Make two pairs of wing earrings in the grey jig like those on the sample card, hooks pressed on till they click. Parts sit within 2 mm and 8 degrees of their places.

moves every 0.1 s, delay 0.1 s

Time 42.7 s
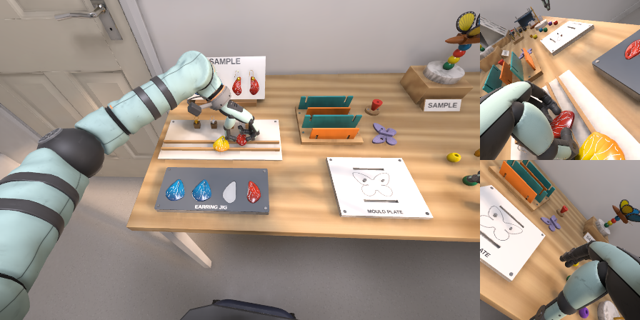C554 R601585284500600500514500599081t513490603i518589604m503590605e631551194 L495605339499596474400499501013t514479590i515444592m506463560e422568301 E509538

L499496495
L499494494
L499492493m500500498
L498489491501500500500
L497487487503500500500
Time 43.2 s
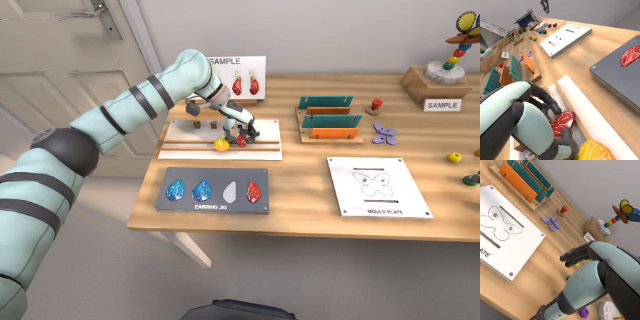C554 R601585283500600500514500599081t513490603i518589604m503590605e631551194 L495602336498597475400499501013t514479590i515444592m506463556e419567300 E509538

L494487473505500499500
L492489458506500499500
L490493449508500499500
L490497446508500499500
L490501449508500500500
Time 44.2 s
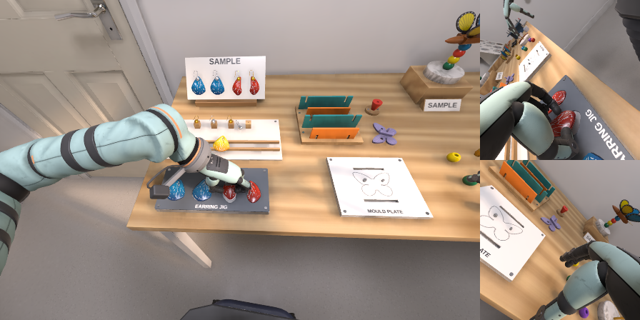C554 R601585284500600500514500599081t513490603i518589604m503590605e632551194 L489602299500600500400500500013t514479590i515444592m506463556e395568287 E509538

L499499499500500500500
hold
hold
L499501499
L499504500
L500504500
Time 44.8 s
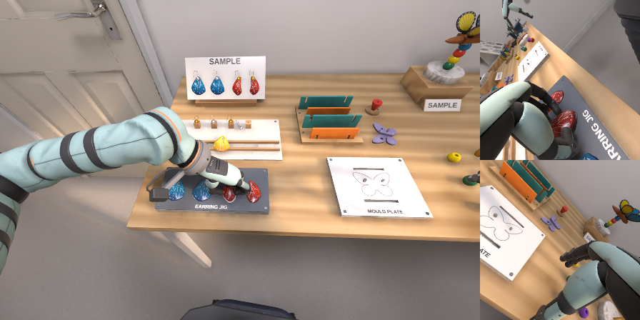C554 R601585284500600500514500599081t513490603i518589604m503590605e632551194 L489602299500600500400500500013t514479590i515444592m506463556e394569287 E509538

L500502499
L499501499
L499500499
hold
hold
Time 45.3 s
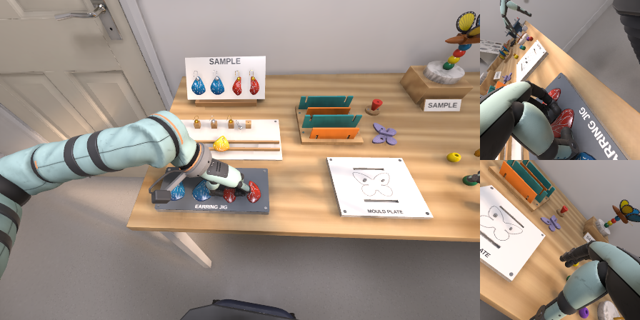C554 R601585284500600500514500599081t513490603i518589604m503590605e632551194 L489604299500600500400500500013t514479590i515444592m506463556e395570287 E509538

Lt500499500i500502499
Lt500499500i500501500
Lt500501500i500499500
Lt500502499i500498500
Lt500503500i500497500
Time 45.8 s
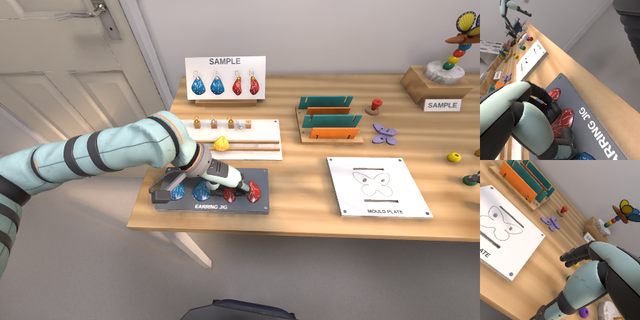C554 R601585284500600500514500599081t513490603i518589604m503590605e632551194 L489604299500600500400500500014t514480590i515444591m506463556e395570287 E509538

Lt500504500i500496500
Lt499503500i499493500m500500503
Li498493500m500500504
Li498494500m500500505
Lm500500504
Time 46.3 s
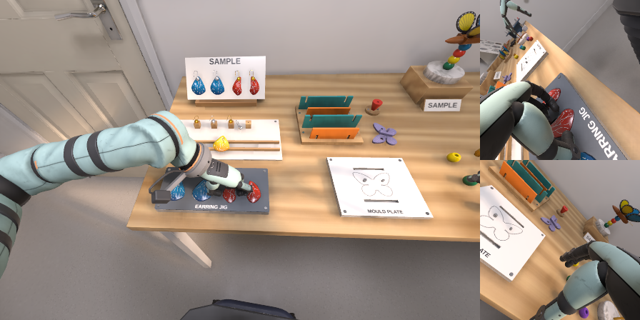C554 R601585284500600500514500599081t513490603i518589604m503590605e632551194 L489604299500600500400500500021t513484590i514437591m506464559e395570287 E509538

hold
hold
L498494502
L496487506500499500500i499500500m500500501
L492483516i500502500
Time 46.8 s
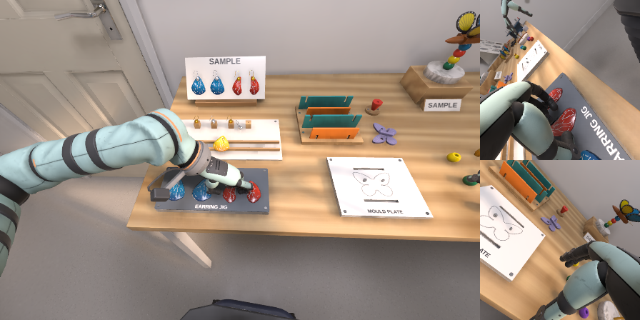C554 R601585284500600500514500599081t513490603i518589604m503590605e632551194 L488602300500600500400500500022t513484590i513434591m506464562e394568287 E509538

L486482531500498500500i500503500
L481484542
L478488546501498500500
L478492548501497500500
L478494549500497501500
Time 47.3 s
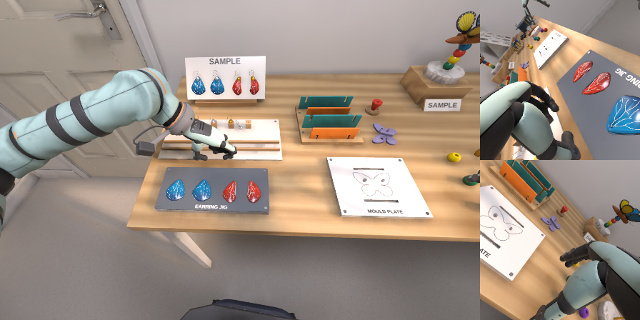C554 R601585284500600500514500599081t513490603i518589604m503590605e632551194 L479595320500600500400500497021t513484590i514437591m506464563e393563287 E509538

L478496549500497501500
L478498549501497500500
L479500547501497500500
L480503543501497501500
L484505535501497501500
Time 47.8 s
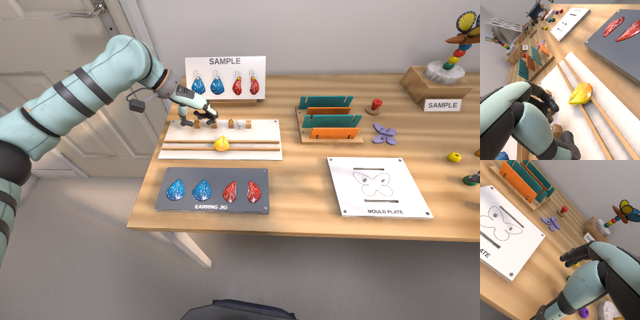C554 R601585284500600500514500599081t513490603i518589604m503590605e632551194 L467594347501600499400500491021t513484590i514437591m506464563e398562291 E509538

L489506524
L493505513502498501500
L497502504
hold
L500499499500500500500
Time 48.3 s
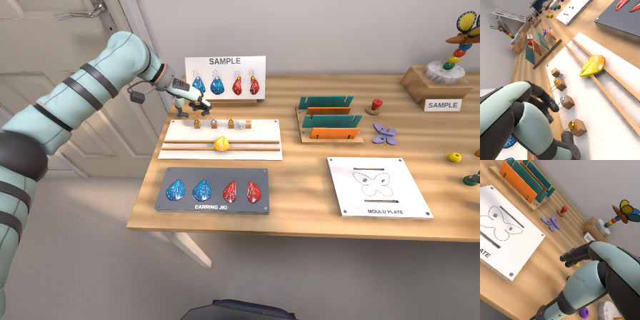C554 R601585283500600500514500599081t513490603i518589604m503590605e632551194 L463597356500600500401500488021t513484590i514437591m506464563e403563294 E509538

hold
hold
L500505499t501497500i501505500
L500512499
L499512499t501496500i501505500
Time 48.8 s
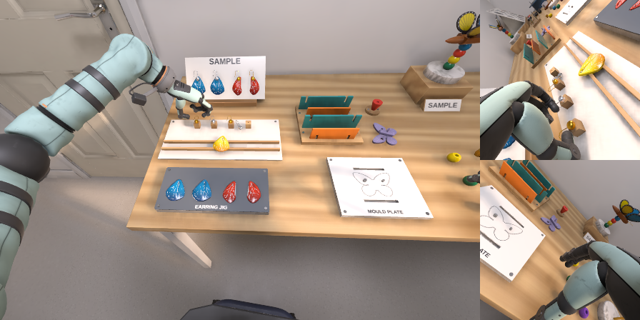C554 R601585284500600500514500599081t513490603i518589604m503590605e632551194 L463599356500600500401500488019t514483590i514439591m506464563e403563294 E509538

L499508499i500504500
Lt500497500
L500500498
Lt500501500
Lt500499499i500503499m500500498
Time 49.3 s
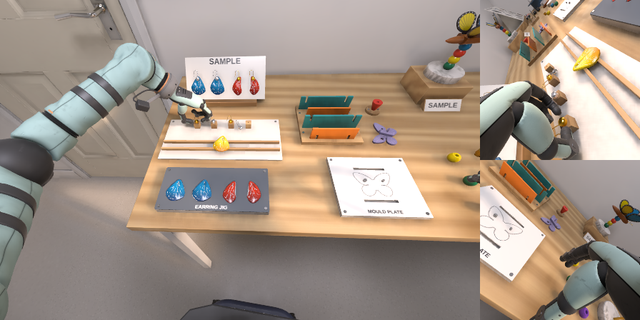C554 R601585283500600500514500599081t513490603i518589604m503590605e632551194 L463603356500600500401500488012t514478590i514444591m506464563e403566294 E509538

Lt500497500i500503500m499500500
Li501505500
Lt500496501m500500501
Lt500497500i500505500
Lt500497500i500505500
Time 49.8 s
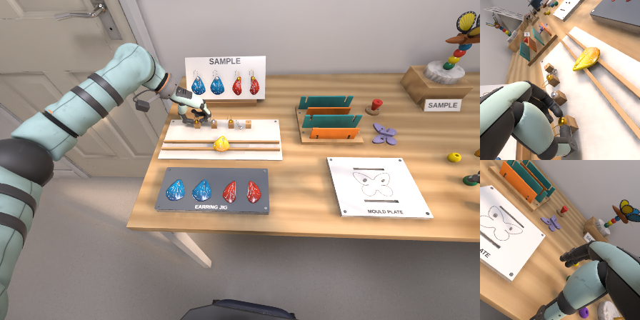C554 R601585283500600500514500599081t513490603i518589604m503590605e632551194 L463603356500600500401500488006t514475591i515450591m505464562e403566294 E509538

Lt500502500
Lt500500499i500501499
Lt501497498i501502498m500500498
L499498499m500500497
L499496499i501503499
L500494498m500500497
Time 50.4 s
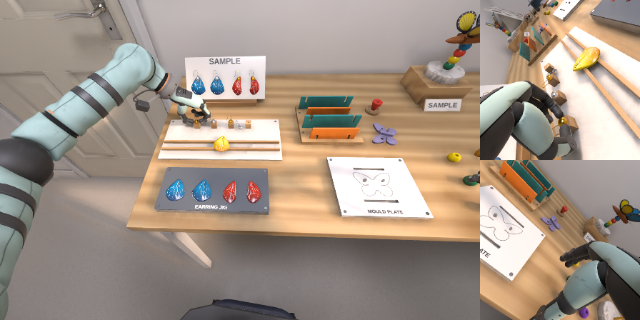C554 R601585283500600500514500599081t513490603i518589604m503590605e632551194 L463603356500600500401500488006t514475590i516450592m505464561e403566294 E509538

L503490493t500497499m500500497
L506487486i500502499
L512487475500499500500i500502499m500500498
L518488465500498500500t500497499i500503499m500499498
L521491458500497499500
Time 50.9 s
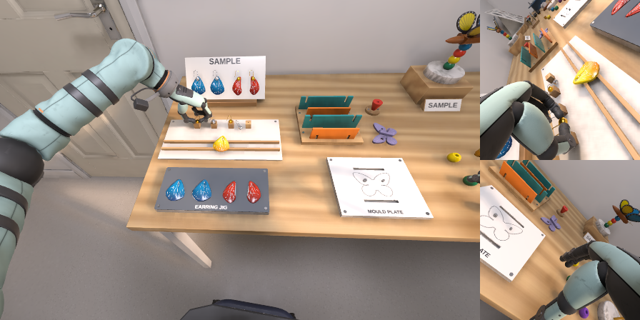C554 R601585283500600500514500599081t513490603i518589604m503590605e632551194 L468598348499600500401499487002t514473590i516453591m505464557e398563291 E509538

L522494456
L523496455499498499500
L524498455499497500500
L523501455
L523502455499498499500
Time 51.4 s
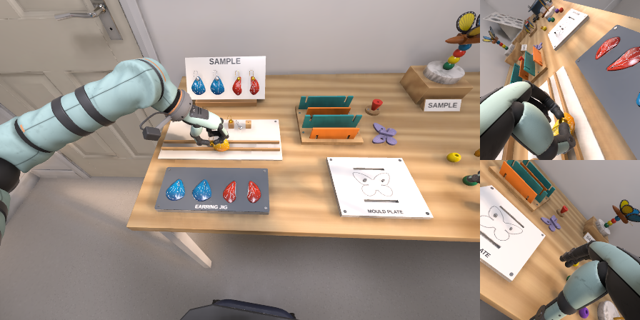C554 R601585284500600500514500599081t513490603i518589604m503590605e632551194 L479596327499600501402499483003t514473590i516453591m505463555e394562288 E509538

L521505459499498499500
L517507465500498499500
L512510476500498500500
L507510486
L502506493499499500500
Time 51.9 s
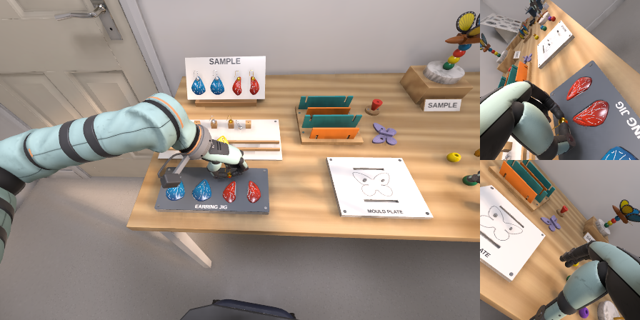C554 R601585284500600500514500599081t513490603i518589604m503590605e631551194 L490600308500600501402500478003t514473590i516453591m505463555e396565289 E509538

L500501497
hold
hold
L499500500500499499500
L499502500500498499500
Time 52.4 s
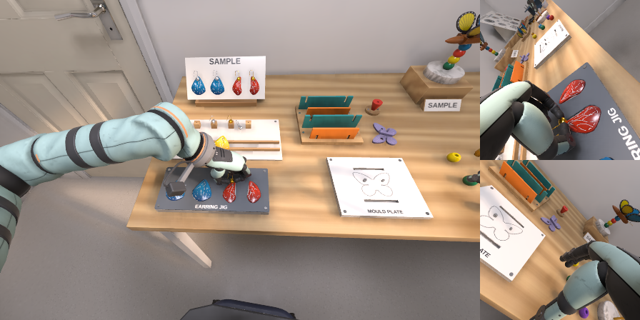C554 R601585284500600500514500599081t513490603i518589604m503590605e631551194 L490602306500600500403500477003t514473590i516453591m505463555e396566289 E509538

L499502499500498500500
L500501499
L500501499
hold
L499499499
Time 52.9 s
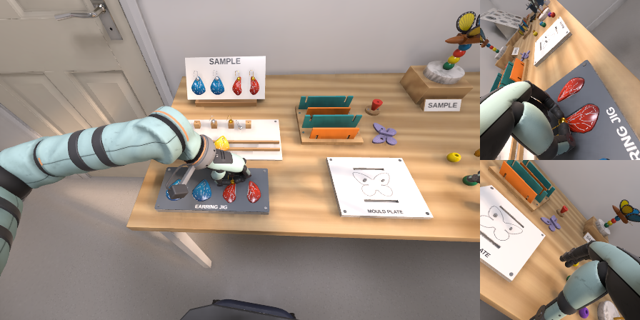C554 R601585284500600500514500599081t513490603i518589604m503590605e631551194 L490603306500600500403500475003t514473590i516453591m505463555e396567289 E509538

hold
hold
Lt500499500i500502499
Lt501500500i500501500
Lt500501500i500499500
Lt500502500i500498500
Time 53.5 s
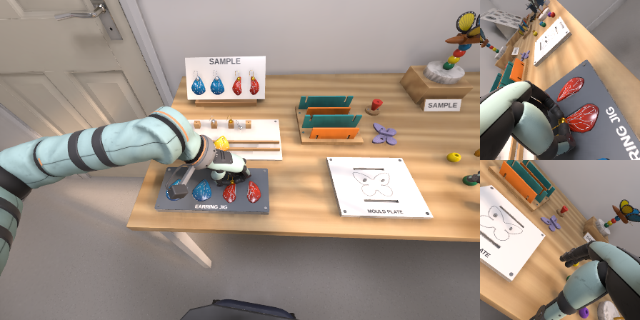C554 R601585284500600500514500599081t513490603i518589604m503590605e631551194 L490603306500600500403500475003t515473590i515453591m505463555e396567289 E509538

Lt500503500i500497500
hold
Lt500501500i500496500m500500502
Lt500498500i499497500m500501504
L499497499m500500505
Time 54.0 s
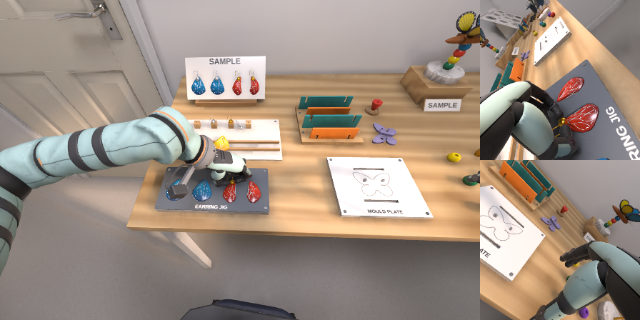C554 R601585284500600500514500599081t513490603i518589604m503590605e631551194 L490603306500600500403500475008t515476590i515449591m505463556e396567288 E509538

L499495499m500500504
L499494499m500500503
L499493500
L498494500
Lm500500501
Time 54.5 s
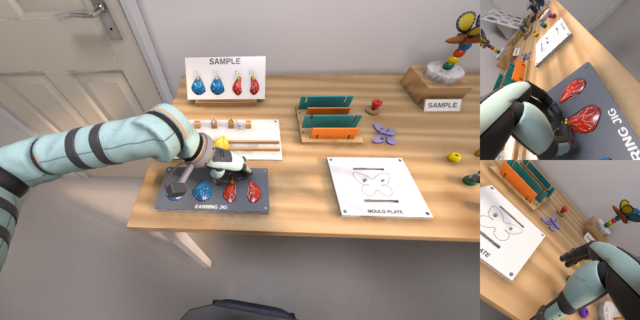C554 R601585284500600500514500599081t513490603i518589604m503590605e631551194 L490601306500600500403500475006t514474590i515447592m505463561e396566289 E509538

L499498499
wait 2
Lt500496500i501505500
hold
Li501505500
Lt500497500i500505500
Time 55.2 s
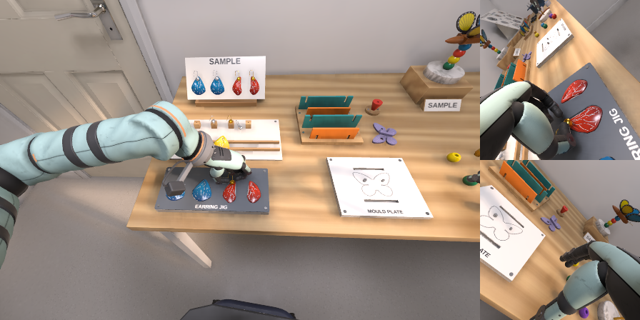C554 R601585284500600500514500599081t513490603i518589604m503590605e631551194 L490601306500600500403500475002t515472590i515450592m506463562e396565289 E509538

Li500505500
Lt500498501i500505500
Lt500497500
Lt500496500
L499499499t500496500
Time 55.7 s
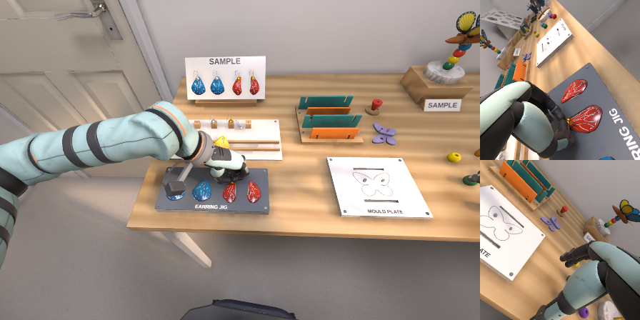C554 R601585284500600500514500599081t513490603i518589604m503590605e631551194 L490601306500600500403500475000t515468591i516457592m506463562e396565289 E509538

L499501499t500496500
L499502499t500499499i500503498
L500503499t501498498i501504498m500500498
L500506499t502490493i503512492m500500497
L499507499t503481487i504518486
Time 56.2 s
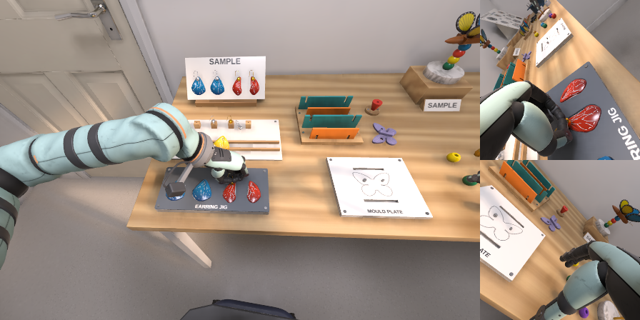C554 R601585284500600500514500599081t513490603i518589604m503590605e631551194 L490602306500600500403500475000t514466590i516457591m506463562e396566289 E509538

L499509499t505477482i506521481m500500497
L499511500t505477483i505521482m500500497e501512497
L499511500
Lm500500497
hold
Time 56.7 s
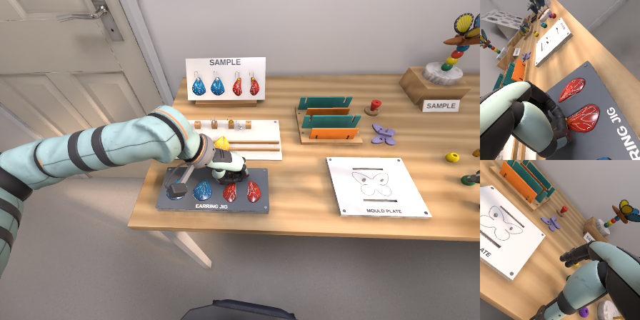C554 R601586284500600500514500599081t513490603i518589604m503590605e632551196 L490603307501600500403501475000t514466589i516458590m506463557e396568289 E509538

Lm500500497
hold
L499505500t504480486i504518485
L499496499t502491495i502507495m500500503
L498488504t501506502i499492501m500499506
L498481511t500511501i498486501m500501507
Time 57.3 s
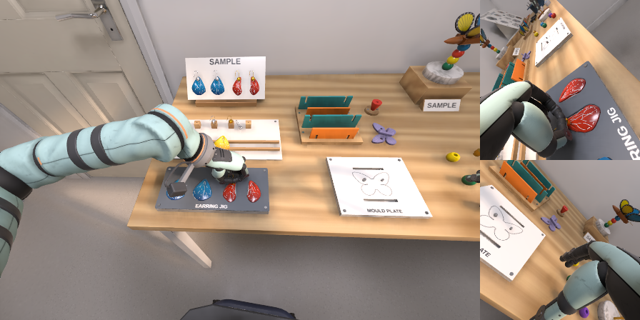C554 R601585284500600500514500599081t513490603i518589604m503590605e632551195 L490601306500600499403500475000t514466589i516458590m506463555e396566289 E509538

L498481522m500500504
L498485536501501500500
L498489546m499500502
L498493549
L498496550
